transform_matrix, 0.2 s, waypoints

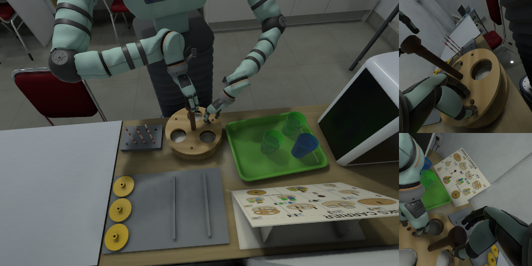R 386 -48 230, 0 0 -100, 100 8 0, 45, tips 8 9 104, 20 68 106, 4 66 105. L 373 45 76, 0 -1 -100, -17 99 -1, 26, tips 13 -22 104, 18 -61 106, 4 -60 105. Base. Camera 829 -149 756, -51 14 -85, 34 94 -4
right matrix: -0.083 0.997 -0.003 0.386 0.997 0.083 0.001 -0.048 0.001 -0.003 -1.000 0.230; gripper: 0.045; thumb: 0.008 0.009 0.104; index: 0.020 0.068 0.106; middle: 0.004 0.066 0.105
left matrix: -0.986 -0.169 0.003 0.373 -0.169 0.986 -0.006 0.045 -0.002 -0.006 -1.000 0.076; gripper: 0.026; thumb: 0.013 -0.022 0.104; index: 0.018 -0.061 0.106; middle: 0.004 -0.060 0.105
base: 0.000 0.000 0.000

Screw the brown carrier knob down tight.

right matrix: -0.082 0.997 -0.004 0.386 0.997 0.082 0.002 -0.054 0.003 -0.004 -1.000 0.248; gripper: 0.039; thumb: 0.013 0.015 0.104; index: 0.020 0.063 0.106; middle: 0.005 0.061 0.105
left matrix: -0.984 -0.177 0.005 0.373 -0.177 0.984 -0.004 0.045 -0.004 -0.005 -1.000 0.078; gripper: 0.030; thumb: 0.013 -0.018 0.104; index: 0.018 -0.062 0.106
base: 0.000 0.000 -0.001
